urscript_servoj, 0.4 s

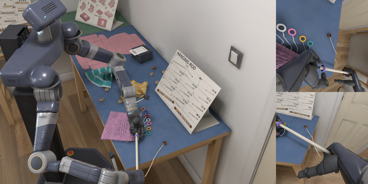R joints 87 45 -77 75 85 -66 -32, 465 -369 778, -5 41 -91, 97 23 6, 36, tips 60 -13 115, 21 42 62, 5 33 87, -10 37 59, -15 24 69. L joints 20 53 -91 85 59 -40 133, 453 -161 839, -9 -97 -21, -48 -14 86, 20, tips 17 -22 106, 17 -71 108, 6 -44 74, -10 -41 66, -22 -40 58. Torso joints 542. Base. Camera 560 -1169 1953, -7 77 -63, 100 7 -2
servoj([1.5100, 0.7908, -1.3380, 1.3115, 1.4849, -1.1470, -0.5616]) # right
rq_move(160) # right
set_thumb([0.060, -0.013, 0.115]) # right
set_index([0.021, 0.042, 0.062]) # right
set_middle([0.005, 0.033, 0.087]) # right
set_ring([-0.010, 0.037, 0.059]) # right
set_little([-0.015, 0.024, 0.069]) # right
servoj([0.3467, 0.9313, -1.5967, 1.4898, 1.0331, -0.6897, 2.3223]) # left
rq_move(201) # left
set_thumb([0.017, -0.022, 0.106]) # left
set_index([0.017, -0.071, 0.108]) # left
set_middle([0.006, -0.044, 0.074]) # left
set_ring([-0.010, -0.041, 0.066]) # left
set_little([-0.022, -0.040, 0.058]) # left
set_torso([0.542])
set_base([0.000, 0.000, 0.0000])

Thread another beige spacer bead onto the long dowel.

servoj([1.5089, 0.7890, -1.3379, 1.3063, 1.4860, -1.1456, -0.5666]) # right
set_thumb([0.060, -0.013, 0.116]) # right
set_middle([0.005, 0.033, 0.088]) # right
set_ring([-0.011, 0.040, 0.057]) # right
set_little([-0.013, 0.024, 0.068]) # right
servoj([0.4588, 0.9771, -1.6615, 1.5689, 1.0623, -0.7373, 2.2428]) # left
rq_move(200) # left
set_thumb([0.017, -0.022, 0.107]) # left
set_index([0.017, -0.071, 0.107]) # left
set_ring([-0.010, -0.041, 0.067]) # left
set_little([-0.021, -0.039, 0.059]) # left
set_torso([0.543])
set_base([0.000, 0.000, -0.0003])
